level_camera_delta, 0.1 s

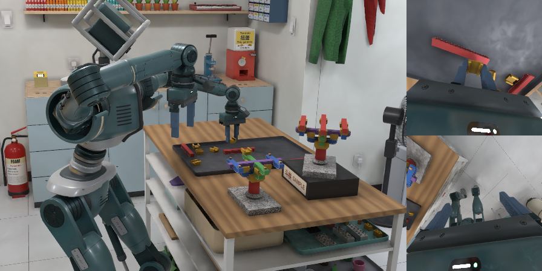R -50 408 1411, 0 100 0, -33 0 -95, 110. L 141 680 2181, 1 100 0, -89 1 -45, 30. Base. Camera 1551, 1 29 96, 100 -2 0

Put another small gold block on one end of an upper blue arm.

R500500500 L511483453500502501495
